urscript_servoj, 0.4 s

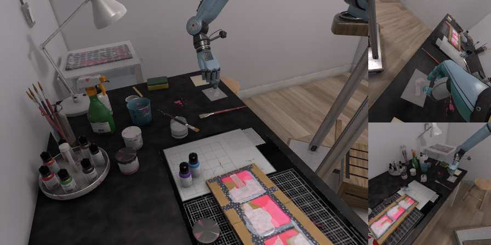R joints -26 59 7 82 36 57 -130, 689 340 51, 1 0 -100, -72 70 0, 8, tips 15 31 124, 16 65 125, 7 43 70, -10 40 62, -21 40 56. Torso joints 673. Camera 329 1211 555, 41 -69 -59, -89 -46 -8
servoj([-0.4585, 1.0216, 0.1163, 1.4242, 0.6309, 0.9892, -2.2772])
rq_move(234)
set_thumb([0.015, 0.031, 0.124])
set_index([0.016, 0.065, 0.125])
set_middle([0.007, 0.043, 0.070])
set_ring([-0.010, 0.040, 0.062])
set_little([-0.021, 0.040, 0.056])
set_torso([0.673])

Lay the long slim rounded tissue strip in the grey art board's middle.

servoj([-0.4406, 0.8357, 0.1286, 1.5365, 0.6104, 1.0489, -2.2226])
rq_move(176)
set_thumb([0.015, 0.015, 0.124])
set_index([0.015, 0.078, 0.125])
set_middle([0.007, 0.043, 0.073])
set_ring([-0.010, 0.040, 0.065])
set_little([-0.021, 0.040, 0.059])
